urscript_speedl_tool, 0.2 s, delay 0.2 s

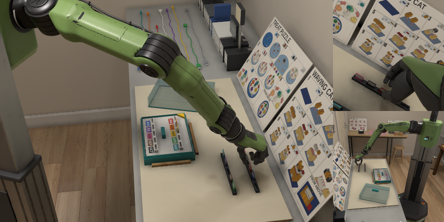R 219 909 1069, -1 99 10, 99 0 10, 16, tips 15 31 124, 24 62 126, 7 62 126, -10 40 66. Base. Camera 1789, -3 55 83, 100 5 0

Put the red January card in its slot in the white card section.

speedl(in_tool([0.000, 0.000, -0.005, 0.00, 0.00, 0.00]), a=5)
rq_move(212)
set_thumb([0.000, 0.000, 0.000])
set_index([0.000, 0.000, 0.000])
set_middle([0.000, 0.000, 0.000])
set_ring([0.000, 0.000, 0.000])
set_base([0.000, 0.000, 0.00])
